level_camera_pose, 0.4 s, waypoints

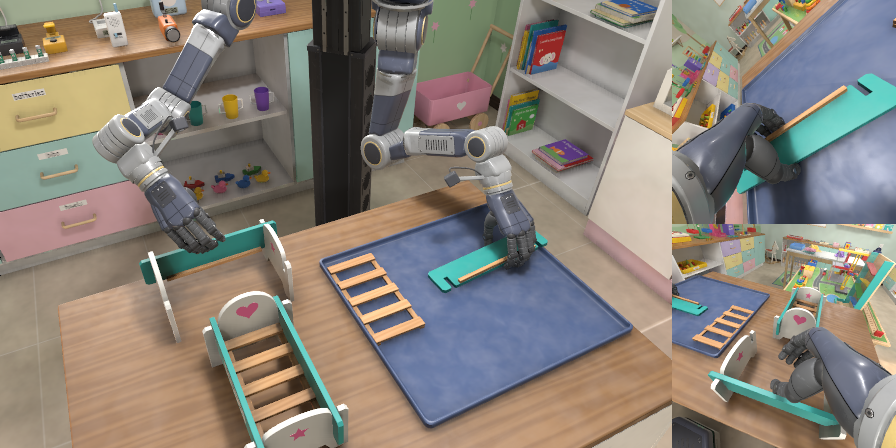R -240 682 795, 46 87 17, 43 -6 -90, 34, tips 15 22 124, 21 72 126, 4 71 125, -13 71 122, -27 74 109. L 345 808 861, 1 100 -2, -44 2 90, 56, tips 15 -10 124, 21 -80 125, 4 -80 125, -12 -80 122, -27 -79 109. Base. Camera 1609, -1 64 77, 100 1 0
R440670449546587517543494410034t500500500i500500500m500500500r500500500l500500500 L586702465501600498456502590056t500500500i500500500m500500500r500500500l500500500 B500500500

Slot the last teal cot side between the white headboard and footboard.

R452665445561577517522504403034t500499500l499500500 L584697464499600496453503588041t500487500i500506499m500503499r499503500l500501500
